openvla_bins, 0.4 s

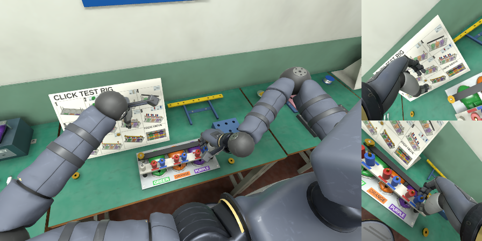R 101 116 710, -6 60 79, -45 -73 52, 17, tips 14 29 125, 24 62 126, 6 61 126, -10 43 56, -22 42 51. L -189 0 633, -5 60 80, 29 77 -57, 32, tips 15 -23 124, 24 -70 125, 6 -70 126, -10 -40 66, -22 -39 59. Base. Camera 742, 5 -61 -79

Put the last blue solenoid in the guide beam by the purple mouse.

137 83 127 127 130 132 79 129 123 128 128 134 128 128 134 128 128 128 131 128 127 130 148 67 127 128 128 128 86 128 128 128 128 128 128 128 128 128 128 128 128 128 128 128 128 128 128
